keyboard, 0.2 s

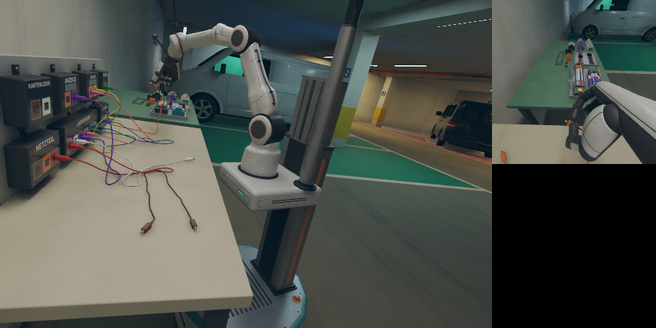R -491 138 1484, -51 85 -10, 4 14 99, 0, tips 23 52 155, 31 77 157, 9 64 89, -15 62 79, -32 60 72. Base. Camera 1210, 6 31 95, 98 -18 0

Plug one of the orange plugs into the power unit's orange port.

> d42 r16 w10 e1 thumb 2 1 -1
